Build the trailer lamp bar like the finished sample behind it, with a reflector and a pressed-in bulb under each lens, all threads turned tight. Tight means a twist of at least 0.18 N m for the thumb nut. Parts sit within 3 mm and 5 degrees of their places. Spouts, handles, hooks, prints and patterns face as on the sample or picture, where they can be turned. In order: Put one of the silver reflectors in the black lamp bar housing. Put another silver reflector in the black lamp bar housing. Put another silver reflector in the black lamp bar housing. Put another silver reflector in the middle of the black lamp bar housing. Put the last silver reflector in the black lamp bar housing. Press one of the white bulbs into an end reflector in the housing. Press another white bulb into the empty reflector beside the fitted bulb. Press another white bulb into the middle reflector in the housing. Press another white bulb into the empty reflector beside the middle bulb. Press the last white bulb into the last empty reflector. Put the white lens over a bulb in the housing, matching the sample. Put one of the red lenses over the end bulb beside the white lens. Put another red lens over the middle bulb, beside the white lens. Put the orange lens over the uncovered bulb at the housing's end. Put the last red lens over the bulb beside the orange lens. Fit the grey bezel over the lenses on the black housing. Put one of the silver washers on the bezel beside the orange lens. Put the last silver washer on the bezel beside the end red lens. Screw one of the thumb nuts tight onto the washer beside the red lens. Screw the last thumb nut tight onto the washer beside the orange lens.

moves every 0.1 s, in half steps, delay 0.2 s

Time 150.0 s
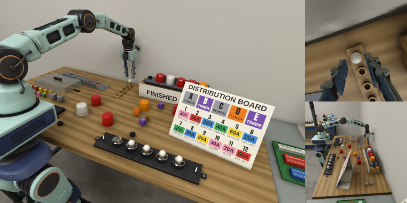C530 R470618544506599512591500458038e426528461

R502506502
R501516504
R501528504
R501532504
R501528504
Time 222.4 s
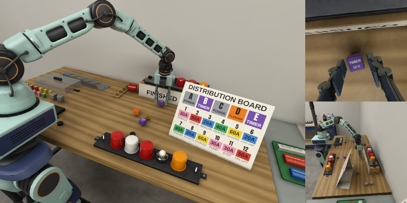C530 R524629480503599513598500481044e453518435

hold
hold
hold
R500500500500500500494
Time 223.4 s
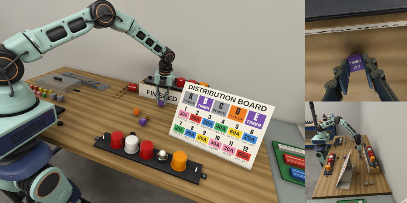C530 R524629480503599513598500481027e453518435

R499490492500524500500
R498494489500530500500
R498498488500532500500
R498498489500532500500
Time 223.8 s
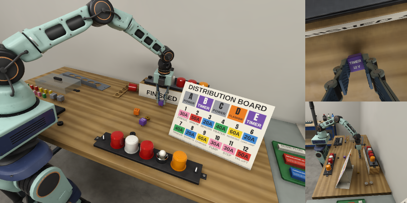C530 R524628479505599513595500468027e451517436

R498500488500532500500
R498500489500532500500
R498500489498532500500
R498502489498530500500
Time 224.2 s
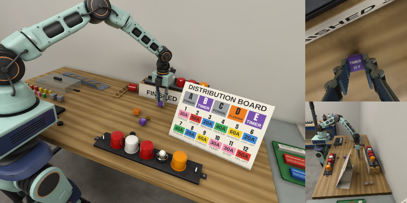C530 R523628476508599512584500445027e449514437

R499506492500526500500
R499508494500518500515
R499506496500508500500
R500502498
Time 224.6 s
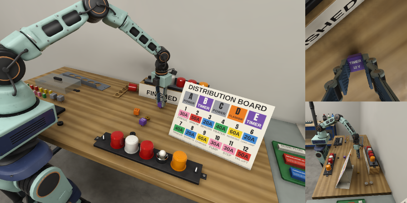C530 R523629474510599510570500429027e446513439

hold
R500500500
hold
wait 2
R500484500
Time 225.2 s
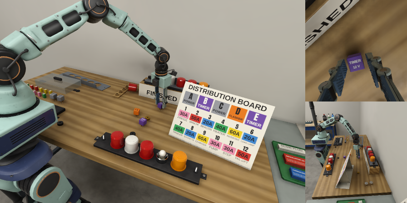C530 R523629474510599510569500428042e446513440

R500464500500502500500
R496438501
R489420504500504500500
R469416513498510502500
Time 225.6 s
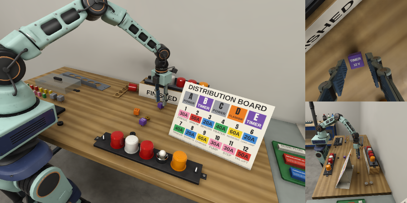C530 R522624474510599509568500427042e445511439

R448424522497518504527
R429446535495524503500e433466524
R418472545495530505500e432482534
R414490559495536505500
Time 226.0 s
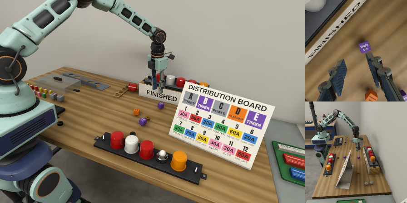C530 R514606477510599508560500420047e436501439

R421496564497536506500
R428500569497536506500
R437502577497536506500
R441502588497536508500
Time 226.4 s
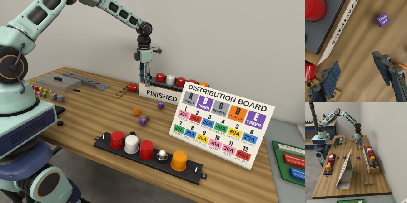C530 R496604491508600503538500407069e422499446

R451504591499536506500
R460512595499536506500
R469522592501532506500
R480540574501526504500
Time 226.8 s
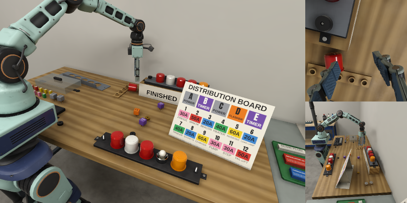C530 R484604510504600500511499401069e417507455

R489552553502518502500
R495550530502510502500
R500538512
R501518504
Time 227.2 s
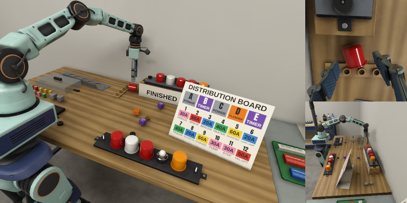C530 R479613525500600499493499400069e421524461

hold
R500500500
hold
R500502500
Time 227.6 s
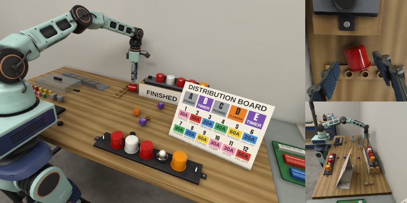C530 R479617526500600499493499400069e422528462

R498512500
R496524499500498500500
R498538500
R500544500
R500540498
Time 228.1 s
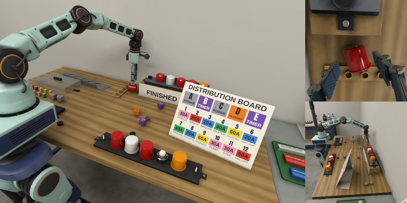C530 R479619526500600500493500400069e422528462

R500536498
R500526500
R500520500
R500512500
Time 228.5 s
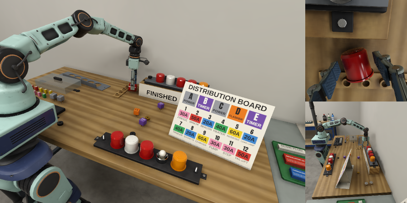C530 R479628525500600499494499400069e422532463

hold
hold
R500498500500500500479
hold
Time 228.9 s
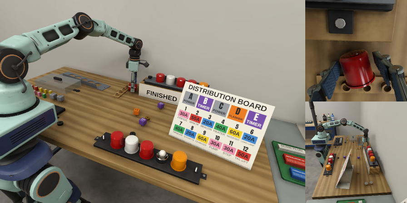C530 R479631525500600500494500400069e423534464

hold
hold
hold
hold
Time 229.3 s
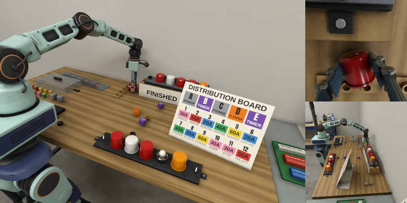C530 R479631525500600500494500400051e423534464

R500500500500500500496
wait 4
R500488500
R500474500
R497464493500498500500e484474497
R494464485500496500500
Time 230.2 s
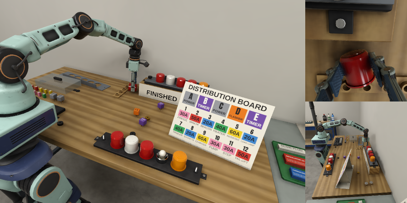C530 R479631525500600499494499400051e423533463

R488472464500494500500
R479484440500492500500
R472490421500490500500
R466494407498486500500
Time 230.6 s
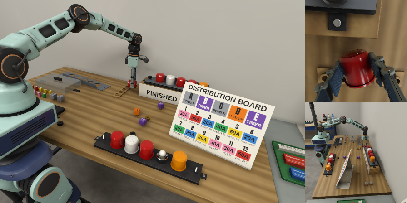C530 R477623521500600500496500400051e418525463

R465498403498486502500
R465500401498486502500
R467504404498486502500
R467510405498486502500e483454469
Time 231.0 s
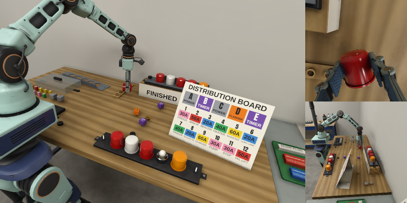C530 R471622502500600501506501400051e411506456

R471516414498488500500e488464474
R474518423498490500500
R481516442498492502500
R488510464498494502500
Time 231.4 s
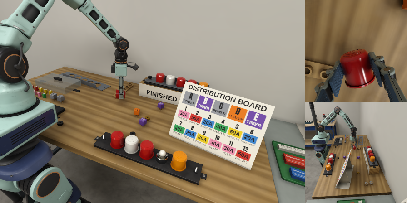C530 R465623484500600501515501401051e407495449

R495506483
R499502496
hold
hold
